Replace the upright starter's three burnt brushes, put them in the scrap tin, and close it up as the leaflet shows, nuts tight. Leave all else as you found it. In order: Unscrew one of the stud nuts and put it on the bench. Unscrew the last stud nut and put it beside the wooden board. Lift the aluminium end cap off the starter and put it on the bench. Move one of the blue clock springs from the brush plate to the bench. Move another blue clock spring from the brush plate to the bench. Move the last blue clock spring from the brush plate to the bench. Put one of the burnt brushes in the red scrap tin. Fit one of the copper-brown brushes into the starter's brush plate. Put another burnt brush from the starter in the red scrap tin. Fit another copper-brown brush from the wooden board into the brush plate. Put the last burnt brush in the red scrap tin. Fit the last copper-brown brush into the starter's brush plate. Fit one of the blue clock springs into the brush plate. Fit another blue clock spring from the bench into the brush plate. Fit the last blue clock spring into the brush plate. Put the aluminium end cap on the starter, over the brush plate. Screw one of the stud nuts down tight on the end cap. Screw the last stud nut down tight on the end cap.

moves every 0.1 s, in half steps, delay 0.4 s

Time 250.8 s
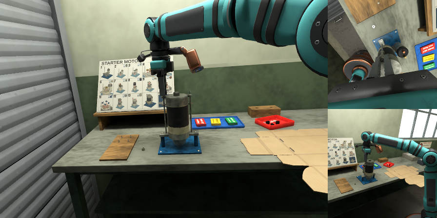C516 R498541431500600500536500593011

hold
R501498497500500500500
hold
hold
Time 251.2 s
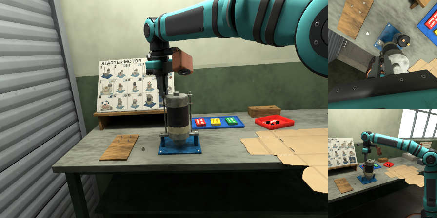C516 R498541431500600500573500568011

hold
hold
R501498497500500500500
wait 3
R501498497501458502513
R499498498501418502500
R500496500500386500500
R500496500500376500500
R502498499500372500500
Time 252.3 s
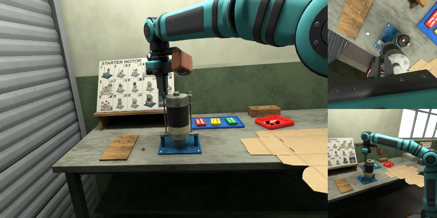C516 R498541431501600500573500568011

R501498497500368500500
R501498497500368500500
R502498499502368499500
R502498499500370500500
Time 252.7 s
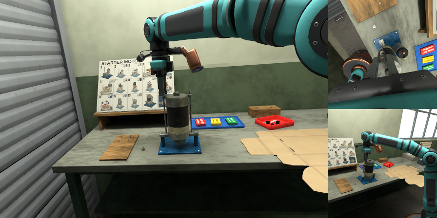C516 R497541431500600500514500599024

R502496499501370502500
R501496497501368502500
R502498499501368502500
R503498496502368499500
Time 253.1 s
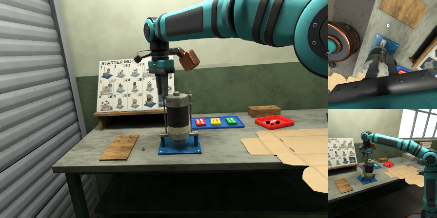C516 R497541431500600500438500578024

R502498499500368500500
R501498497501368502500
R502498499501370502500
R502498499501370502500
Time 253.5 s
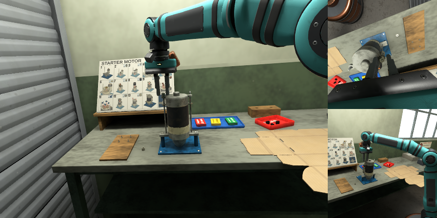C516 R497541431500600500400500508024

R502496499500368500500
R502496499500368500500
R501498497500368500500
R503498496500370500500
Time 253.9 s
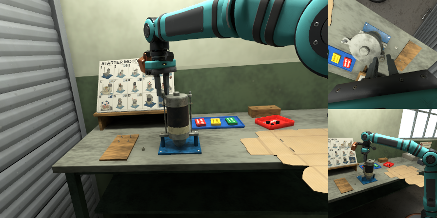C516 R497541431500600500425500433024

R501498497498368501500
R502496499498368501500
R502496499500368500500
R502498499500370500500
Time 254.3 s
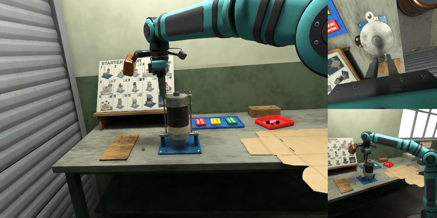C516 R497541431500600501508501400024

R502498499500370500500
R502498499499402498476
R502498499499484498500
R501498497500568500500
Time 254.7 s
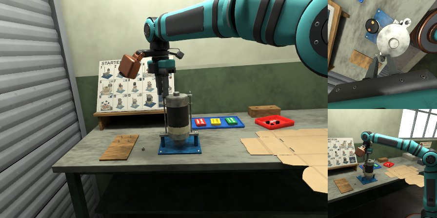C516 R497541431500600500571501430024

R501498497500620500500
R501498497500632500500
R499498498500634500500
R499498498501632502500
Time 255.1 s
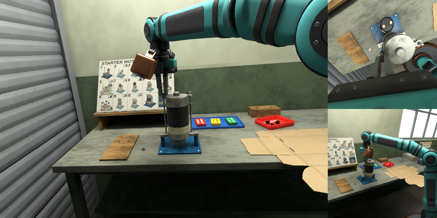C516 R498541431500600500591500458011

R499498498501632502500
R499498498500632500500
R499498498500632500500
R499498498502632499500
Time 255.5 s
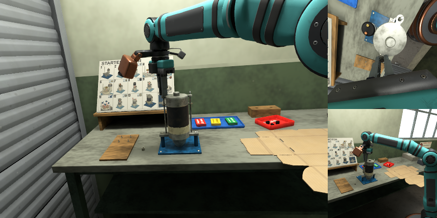C516 R498541431500600500531500405011

R499498498502630499500
R499498498502630499500
R499498498503630501500
R500498500502632499500
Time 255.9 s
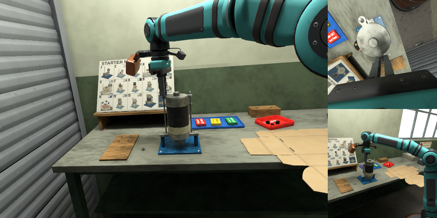C516 R498541431500600499461499408011

R500498500502632499500
R500498500500632500500
R500498500502632499500
R500498500502632499500
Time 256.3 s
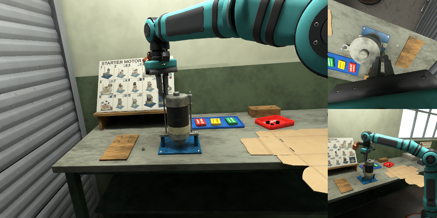C516 R498541431500600500406500465011

R500498500500632500500
R499498498500632500500
R500498500500630500500
R502498499500630500500
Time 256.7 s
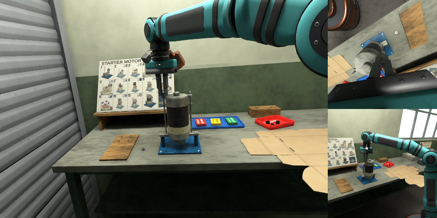C516 R497541431500600500410500544011

R502498499500632500500
R502498499500632500500
R501498497500632500500
R501498497500626500500
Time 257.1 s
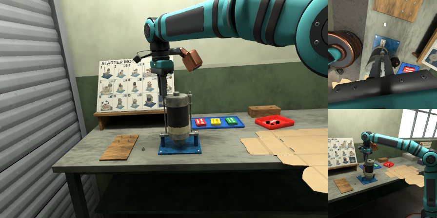C516 R497541431500600500470500596011

R501498497500590500500
R501498497500546500500
hold
R501496497500502500500
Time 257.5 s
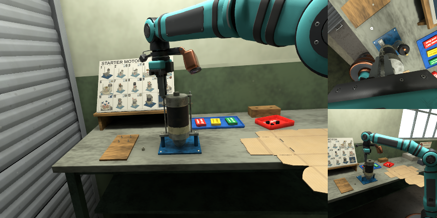C516 R497541431500600500549500587011

hold
R501496497500496500513
R501496497500460500500
R501496497500416500500
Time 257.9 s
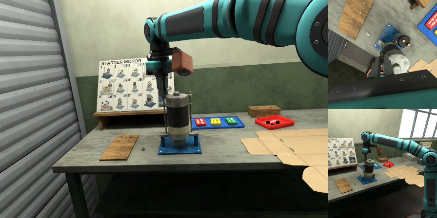C516 R497541431500600500573500568011

R501496497500380500500
R501498497500368500500
R502498499500368500500
R502498499500368500500
R502498499500368500500
